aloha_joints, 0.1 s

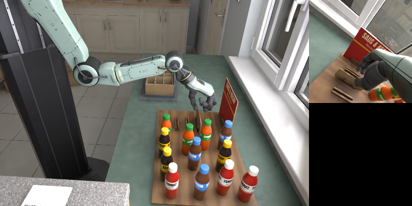R joints -47 16 88 -3 -64 4, 501 461 899, 3 3 -100, 74 68 5, 22, tips 20 35 148, 31 76 150, 8 77 150, -13 48 79. Torso joints 743. Base. Camera 944 -266 1467, -59 58 -55, 70 72 1
[-0.813, 0.281, 1.532, -0.048, -1.121, 0.076, 0.19, 0.020, 0.035, 0.148, 0.031, 0.076, 0.150, 0.008, 0.077, 0.150, -0.013, 0.048, 0.079, 0.743, 0.000, 0.000, 0.000]

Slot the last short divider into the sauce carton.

[-0.816, 0.276, 1.525, -0.051, -1.105, 0.078, 0.18, 0.020, 0.036, 0.148, 0.031, 0.075, 0.150, 0.008, 0.076, 0.150, -0.013, 0.048, 0.080, 0.742, 0.000, 0.000, 0.000]
